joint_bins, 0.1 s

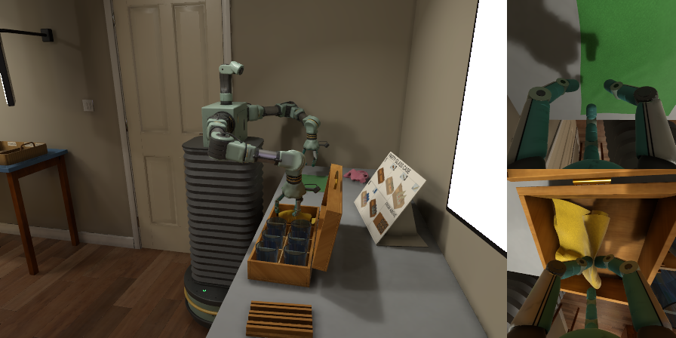R joints 86 74 -97 90 -106 91 -73, 443 -466 83, 0 21 -98, -51 -84 -19, 41, tips 0 -6 145, 8 8 145, -59 34 146. L joints 91 50 -102 109 -122 95 -30, 465 260 86, 0 0 -100, 50 -87 0, 44, tips 0 30 147, 26 -15 147, -26 -15 147. Torso joints 377. Base. Camera 572 -1774 670, -21 93 -29, 98 22 -1

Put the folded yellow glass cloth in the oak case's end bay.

127 128 128 124 130 128 123 47 128 128 128 128 128 128 128 128 128 128 128 128 128 128 128 128 79 128 128 128 128 128 128 128 128 128 128 128 128 128
